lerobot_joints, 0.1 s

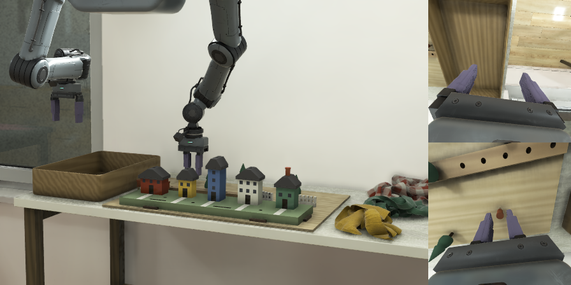R joints 40 -4 -75 34 -50 -37 107, 435 -4 62, 0 0 -100, 0 100 0, 31. L joints -14 15 7 110 66 -108 -75, 300 420 239, 0 0 -100, 11 99 0, 94. Torso joints 703. Base. Camera -1725 -988 517, 91 38 -15, 39 -92 1
{"right_j1.pos": 40.4, "right_j2.pos": -3.8, "right_j3.pos": -74.6, "right_j4.pos": 34.1, "right_j5.pos": -50.4, "right_j6.pos": -37.4, "right_j7.pos": 106.9, "right_grip.pos": 33, "left_j1.pos": -14.3, "left_j2.pos": 14.8, "left_j3.pos": 6.8, "left_j4.pos": 109.9, "left_j5.pos": 66.5, "left_j6.pos": -107.6, "left_j7.pos": -75.2, "left_grip.pos": 100, "t1.pos": 703.2, "forward.pos": 0.0, "left.pos": 0.0, "turn_left.pos": 0.0}

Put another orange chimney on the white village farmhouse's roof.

{"right_j1.pos": 40.1, "right_j2.pos": -5.8, "right_j3.pos": -74.9, "right_j4.pos": 29.0, "right_j5.pos": -47.6, "right_j6.pos": -35.5, "right_j7.pos": 103.8, "right_grip.pos": 0, "left_j1.pos": -14.3, "left_j2.pos": 14.8, "left_j3.pos": 6.8, "left_j4.pos": 109.9, "left_j5.pos": 66.5, "left_j6.pos": -107.6, "left_j7.pos": -75.2, "left_grip.pos": 100, "t1.pos": 703.2, "forward.pos": 0.0, "left.pos": 0.1, "turn_left.pos": 0.0}
